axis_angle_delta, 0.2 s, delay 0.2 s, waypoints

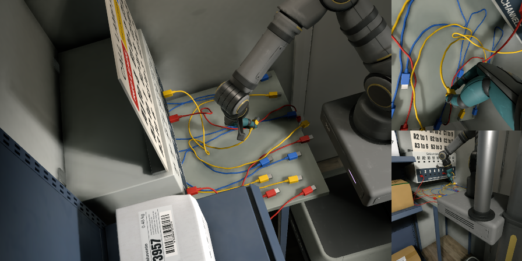R 380 -98 934, -62 4 -78, 63 -56 -54, 5, tips 12 26 105, 13 49 106, 5 38 52. Base. Camera 509 484 1883, 2 -55 -84, -96 23 -17

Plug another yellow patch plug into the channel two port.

position: 0.8 3.0 2.7; rotation: 0.47 0.02 0.88 33.8; gripper: 0.0; thumb: 0.2 1.6 -0.5; index: 0.3 -1.7 -0.6; middle: 0.0 -0.1 0.1
base: 0.0 0.0 0.0
